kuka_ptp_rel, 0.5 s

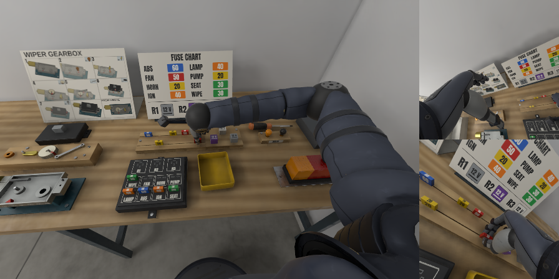R joints 87 37 -97 111 47 -85 96, 552 -133 40, 0 0 -100, 96 -29 0, 7, tips 15 35 125, 24 57 126, 7 57 126, -10 40 66, -22 39 59. L joints 135 7 -87 43 93 -98 37, 587 59 523, 0 0 -100, -100 0 0, 96, tips 15 12 123, 21 -106 124, 4 -106 125, -13 -107 122, -28 -104 102. Torso joints 655. Base. Head -20 47. Camera 125 -27 506, 64 -23 -73, -34 -94 0

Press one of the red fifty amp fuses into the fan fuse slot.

R: PTP_REL {A1 0.92, A2 0.17, A3 0.84, A4 0.58, A5 1.19, A6 -0.99, A7 -0.47}
R: GRIP(0.0)
R: SET_thumb({thumb_x 1.8, thumb_y 20.5, thumb_z -6.3})
R: SET_index({index_x -1.8, index_y -5.1, index_z -2.9})
R: SET_middle({middle_x -1.4, middle_y -11.0, middle_z -4.8})
R: SET_ring({ring_x 0.1, ring_y 0.6, ring_z -4.7})
R: SET_little({little_x 0.9, little_y 0.0, little_z -3.1})
L: PTP_REL {A1 0.02, A2 0.06, A3 0.01, A4 0.12, A5 0.01, A6 -0.01, A7 0.06}
